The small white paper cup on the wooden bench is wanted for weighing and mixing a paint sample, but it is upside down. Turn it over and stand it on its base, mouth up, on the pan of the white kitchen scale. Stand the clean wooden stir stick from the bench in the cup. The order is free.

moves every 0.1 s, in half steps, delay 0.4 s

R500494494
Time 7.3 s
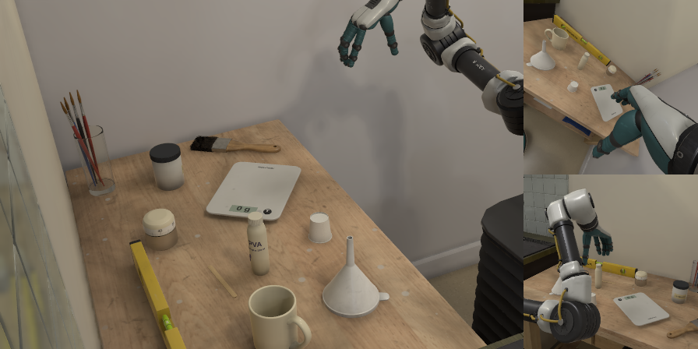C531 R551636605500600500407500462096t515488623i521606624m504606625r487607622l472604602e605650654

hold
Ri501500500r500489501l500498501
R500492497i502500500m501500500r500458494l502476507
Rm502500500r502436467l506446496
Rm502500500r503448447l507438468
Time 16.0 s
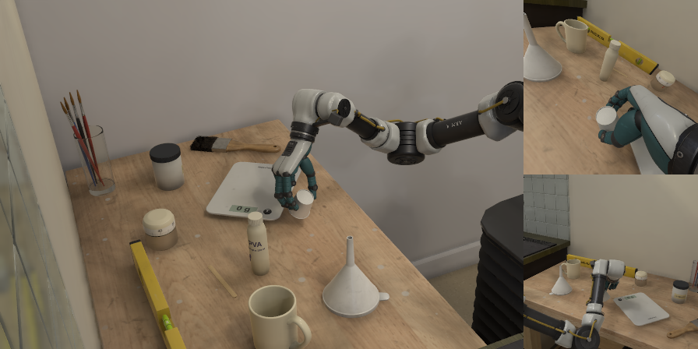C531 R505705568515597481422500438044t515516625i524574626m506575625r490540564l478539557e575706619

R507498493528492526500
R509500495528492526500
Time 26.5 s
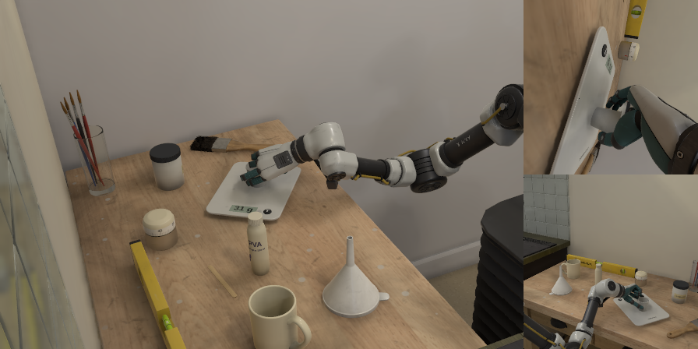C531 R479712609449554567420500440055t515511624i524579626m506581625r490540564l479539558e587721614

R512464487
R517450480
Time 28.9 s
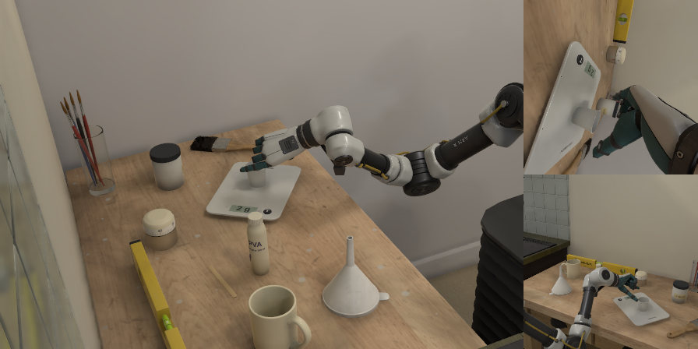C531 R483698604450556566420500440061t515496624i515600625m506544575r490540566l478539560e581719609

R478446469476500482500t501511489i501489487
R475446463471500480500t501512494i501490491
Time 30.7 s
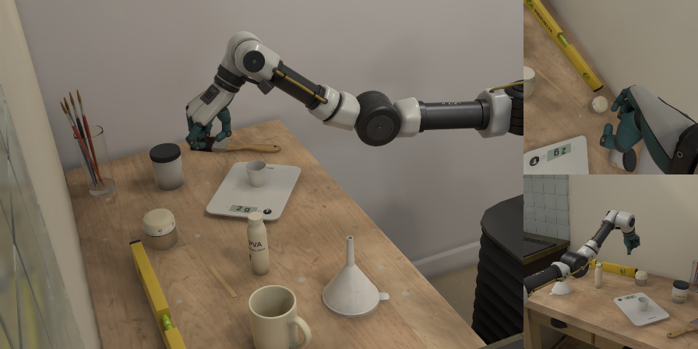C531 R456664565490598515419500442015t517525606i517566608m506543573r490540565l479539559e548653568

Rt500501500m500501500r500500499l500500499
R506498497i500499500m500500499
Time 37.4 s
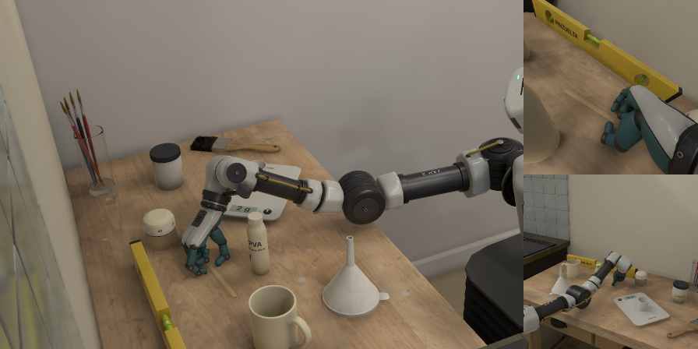C531 R453725532517596476421499439011t517529606i517565608m506544574r490540566l478539559e539702561

Ri500495500
Rt500503500i501495500
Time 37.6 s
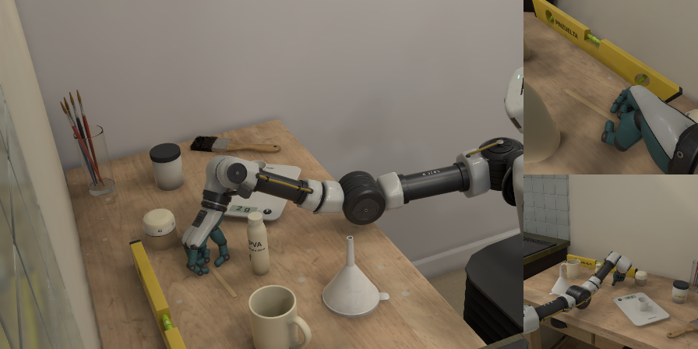C531 R453725532517596476421499439007t517531606i518562608m506544574r490540566l478539559e539702561

Ri501495500
Rt500503500i501495500
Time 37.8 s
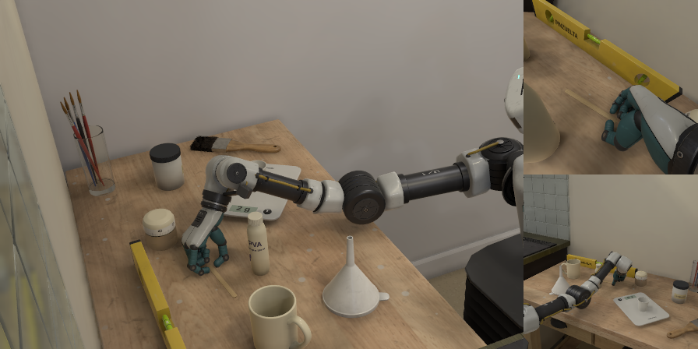C531 R453725532517596476421499439003t518533606i518558608m506544574r490540566l478539559e539702561

Rt500500499i500498498
Rt500503498i500496497m500500498r500501498l501501498
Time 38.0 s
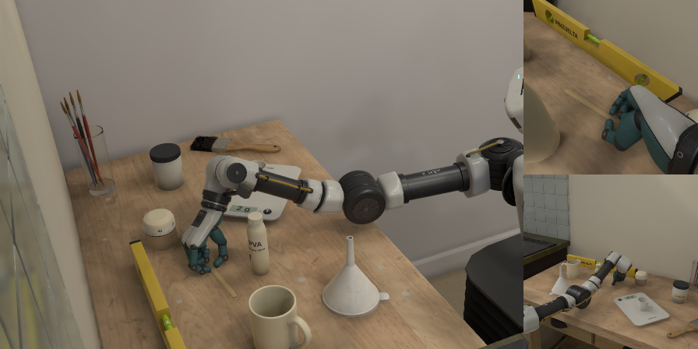C531 R453725532517596476421499439001t518534606i519556608m506544574r490540566l478539559e539702561

Rm500500497r500500497
R506500500t500504499i501495498m500500497l501500497
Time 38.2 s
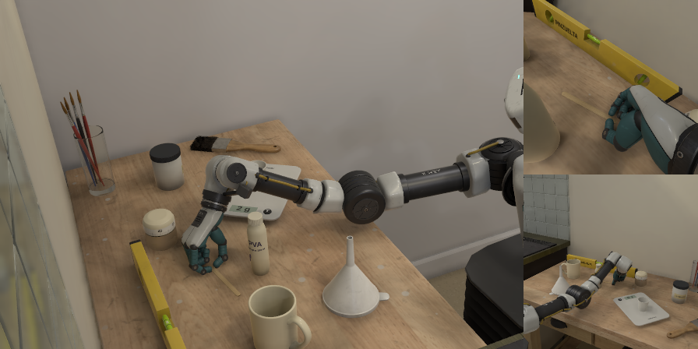C531 R453725532517596476421499439000t518534607i519555609m506544574r490540566l478539559e539702561

Rt500504498m500500497r500500497l500500498
hold
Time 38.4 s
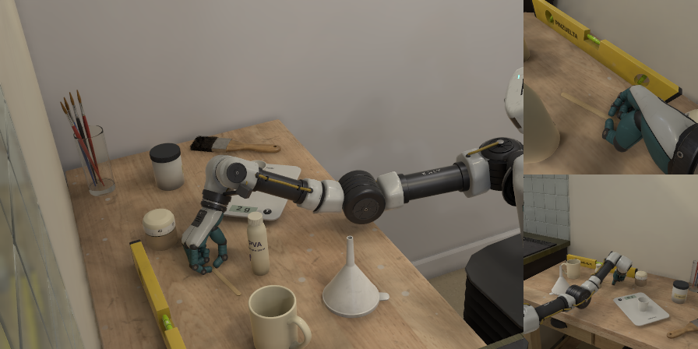C531 R453725532517596476421499439001t518534606i519555608m506544574r490540566l478539559e539702561

Rm500500497r500500497l500500498
hold
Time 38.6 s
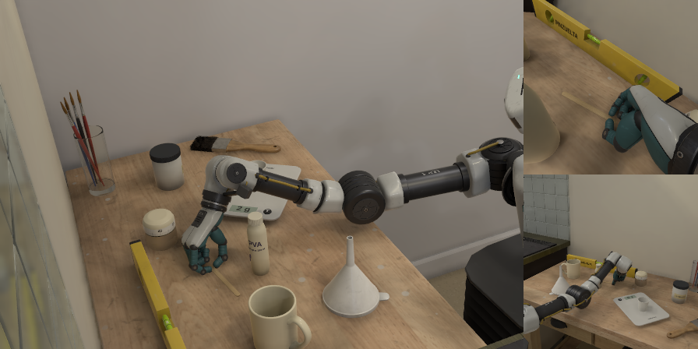C531 R453725532517596476421499439000t518534606i519555608m506544571r490540563l479540557e539702561

R506498500m500500497r500500497l501501498
R506492500
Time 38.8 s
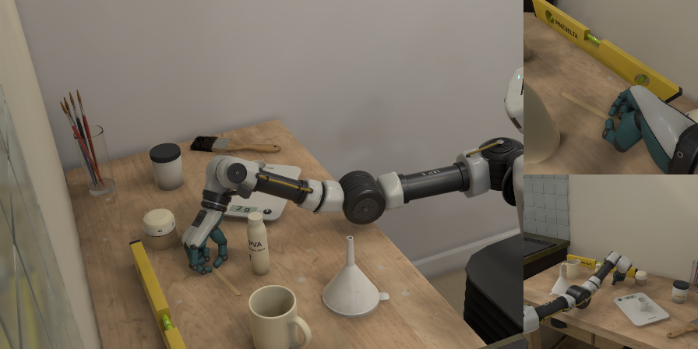C531 R453725532517596476421499439000t518534606i519555609m506544569r490540561l479540556e539702561

R506484500m500500497r500501498l500501498
R504476502
R504470504t500503499i500496498r500501499
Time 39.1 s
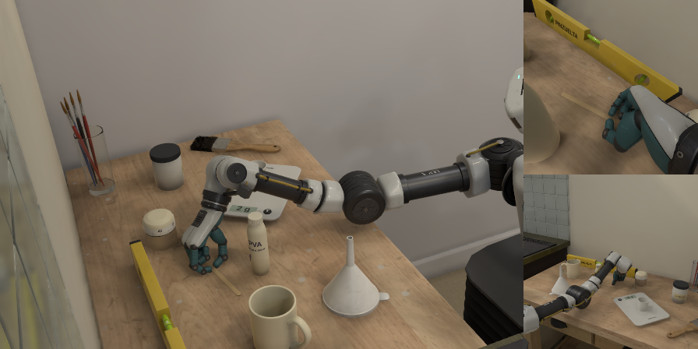C531 R453725532517596476421499439000t518534606i519555609m506544568r490540560l479540554e539702561

R501456513503500503500t500502499i500497498m500500501r500501501l500500501
R497442527505500506500m500500502
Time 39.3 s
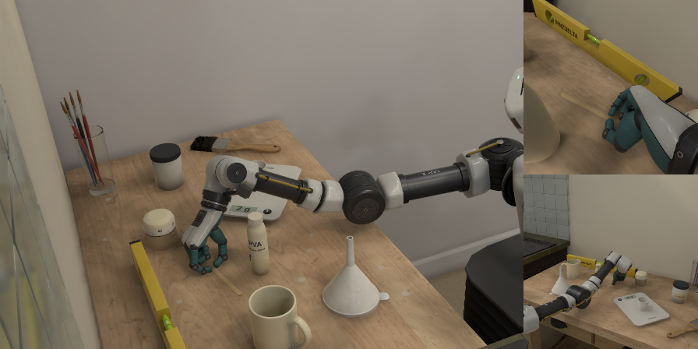C531 R453724532517596476421499439000t518534606i519555609m506544566r490541559l479541553e539701561

R493434546510500515500m500500503
R493436565516502521500r500500501
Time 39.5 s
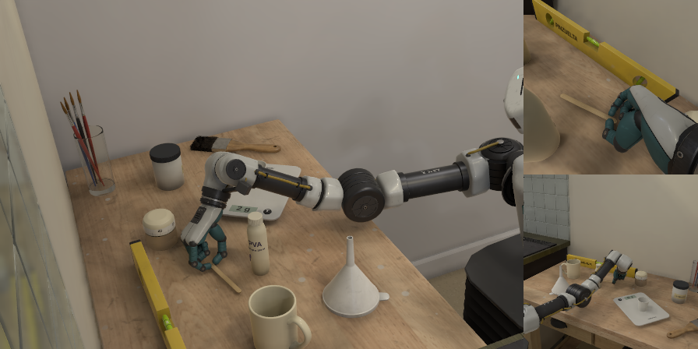C531 R452722533517596476421499439000t518534607i519555609m506544565r490541558l478541553e539699561

R494440578521504527500
R497446583521504530500
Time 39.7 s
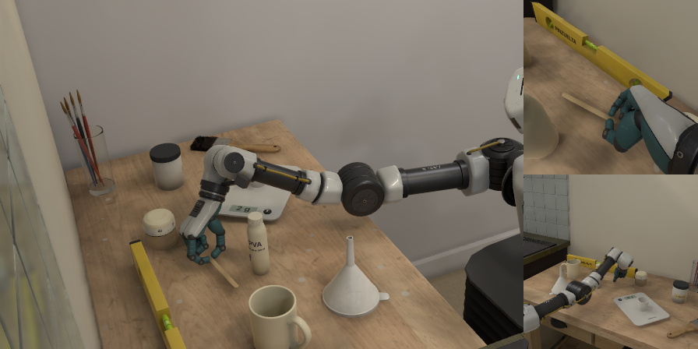C531 R451716535516596478421499439000t518534607i519555609m506544566r490542559l478541553e538693562

R501450588521504530500
R506452591521502527500
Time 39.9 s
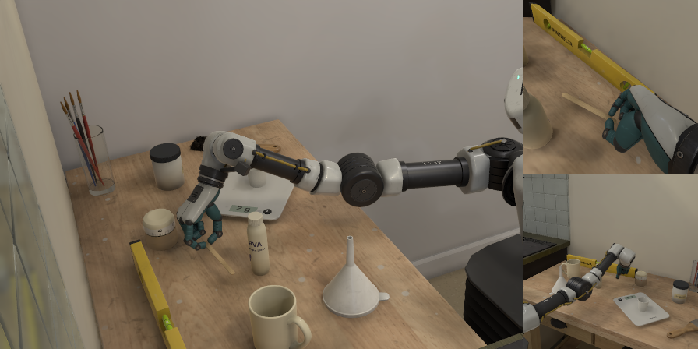C531 R450710542508598483421496439000t518534607i519555609m506544567r490542559l478541554e538691564

R512454591523498525500
R515456589523494523500
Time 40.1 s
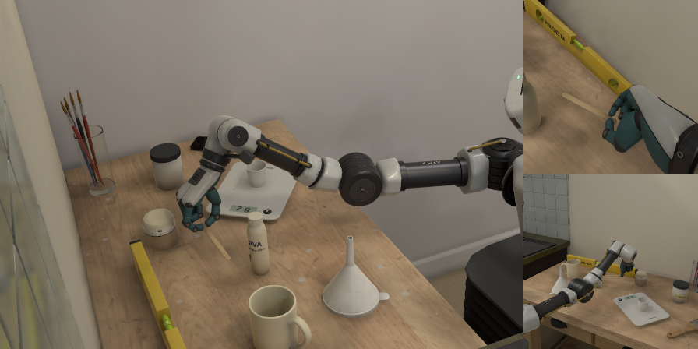C531 R448704551497600491421492440000t518534607i519555609m506544568r490542560l478541554e538694566

R519458590521490521500
R525458591523486520500
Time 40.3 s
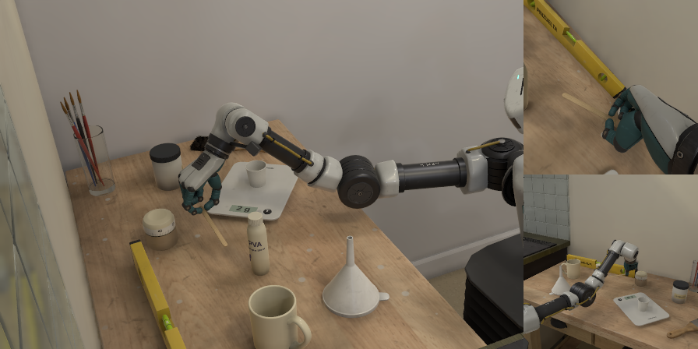C531 R448698564485599500421488439000t518534607i519555609m506544568r490542560l478541554e538697570

R530460591523484520500
R535460590522482518500
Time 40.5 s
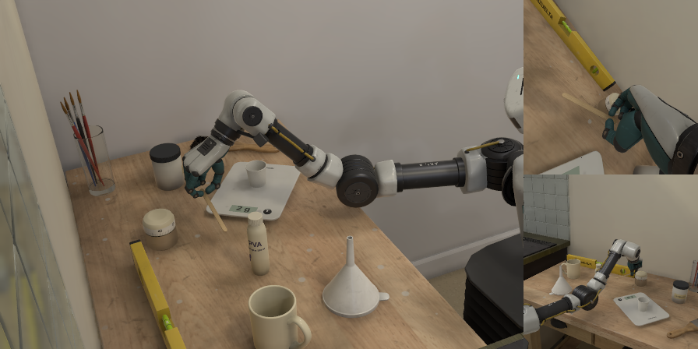C531 R449695571479598506423487437000t518534607i519555609m506544568r490542560l478541554e538699575

R539464589520482517500
R544464589519480518500
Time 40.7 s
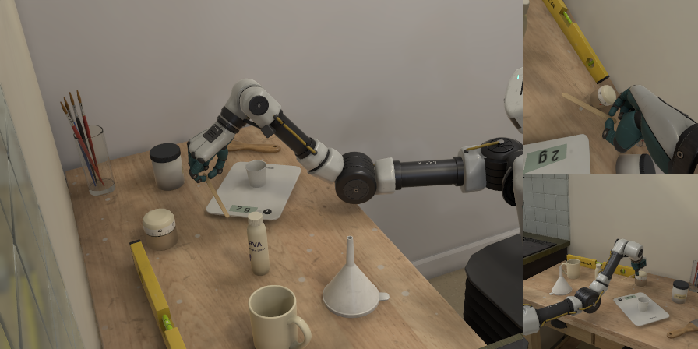C531 R451690584469594514429487431000t518534607i519555609m506544568r490542560l478541554e538699580

R548470583516482518500
R548474581515484516500
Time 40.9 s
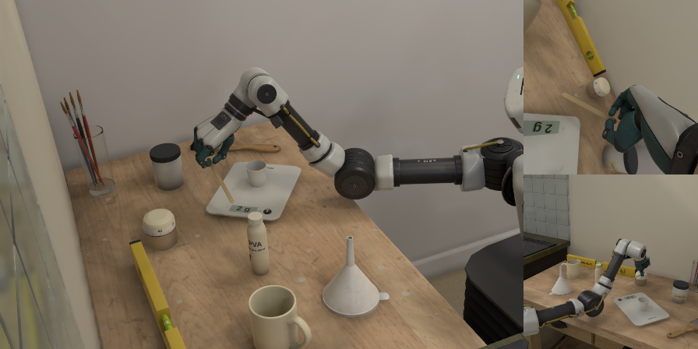C531 R454687591464591518433487427000t518534607i519555609m506544568r490542560l478541554e539700587

R543480566511488512500
R538488555505494509500
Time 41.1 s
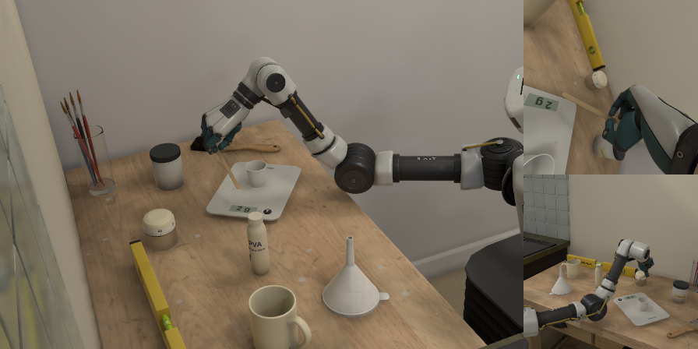C531 R457684601456587522439489422000t518534607i519555609m506544568r490542560l478541554e541701595

R530498537503498506500
R524506527
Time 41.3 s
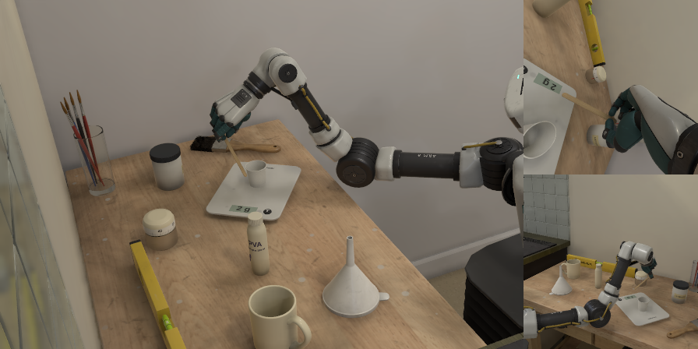C531 R463681612448582524445490417000t518534607i519555609m506544568r490542560l478541554e545703604

R513504512
R505500503499500499500
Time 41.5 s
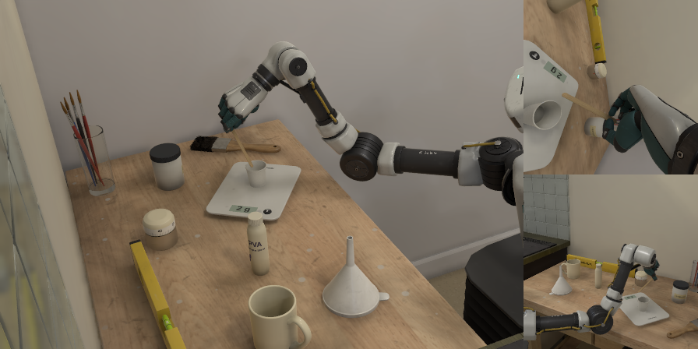C531 R466680616446581524447490416000t518534607i519555609m506544568r490542560l478541554e548704611

R503498497
hold
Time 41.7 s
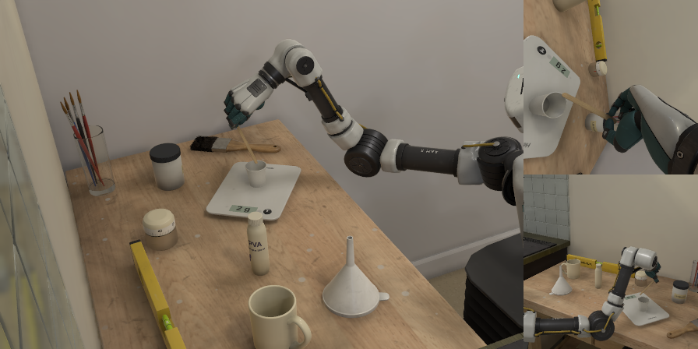C531 R468681619445580525447490416000t518534607i519555609m506544568r490542560l478541554e551705617

R504498499
R504506502
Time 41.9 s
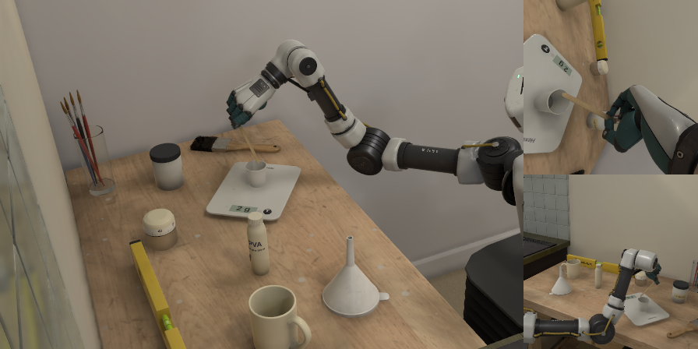C531 R468681620445580524447489416000t518534607i519555609m506544568r490542560l478541554e552705618

R503516503
R503524503
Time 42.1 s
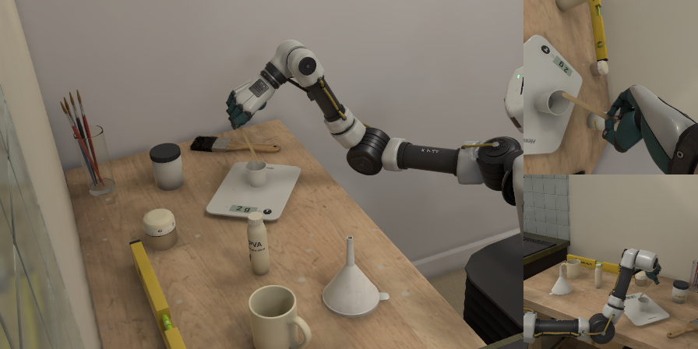C531 R468681619445580524447489416000t518534607i519555609m506544568r490542560l478541554e552705618

R503530500
R503534500
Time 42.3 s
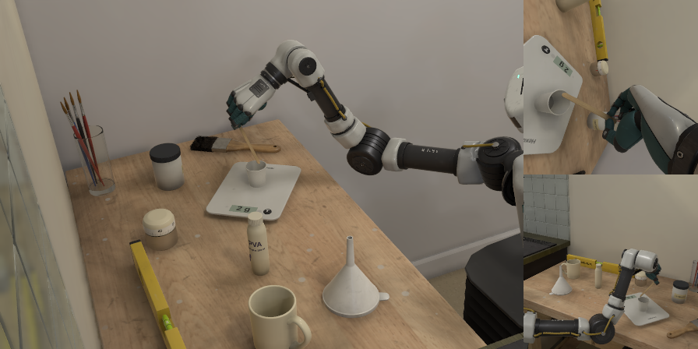C531 R468682620445580524447489416000t518534607i519555609m506544568r490542560l478541554e553706619

R504536502
R504532502
